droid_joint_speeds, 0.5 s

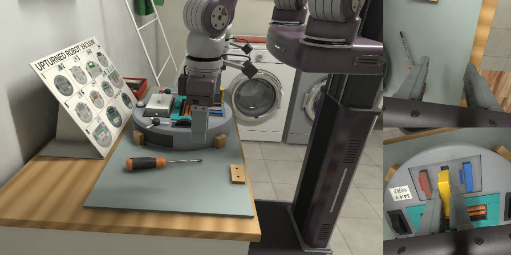R joints -47 33 30 89 1 27 47, 335 104 151, 0 0 -100, 1 100 0, 13. L joints 37 27 36 86 0 31 -43, 381 432 172, 1 0 -100, 10 99 0, 52. Torso joints 804. Base. Camera 389 937 436, 2 -89 -46, -100 -4 3

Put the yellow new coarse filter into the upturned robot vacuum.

[-0.01, 0.09, 0.03, -0.05, -0.04, -0.07, 0.04, 1.00, 0.00, 0.00, 0.00, 0.00, 0.00, 0.00, 0.00, 0.45, 0.000, 0.000, 0.000, 0.000]
